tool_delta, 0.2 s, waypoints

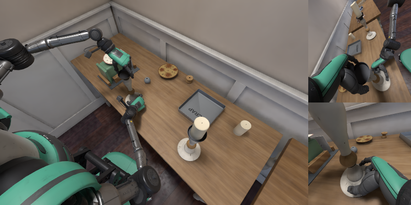R -193 768 512, -41 68 60, 81 -2 59, 52, tips 26 3 125, 20 97 125, 6 45 64, -10 43 57, -21 42 52. L -199 539 527, -3 100 1, -91 -3 42, 51, tips 16 -2 124, 16 -92 126, 7 -44 67, -10 -43 59, -22 -41 54. Base. Camera 794, -7 84 53, 100 8 0

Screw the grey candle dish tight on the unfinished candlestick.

R486499509501496501486t490511500i496482501m500500500r499500500l500500500 L499499500501500451501t500501500i500499500m500500506r500502505l501502504 B500501500
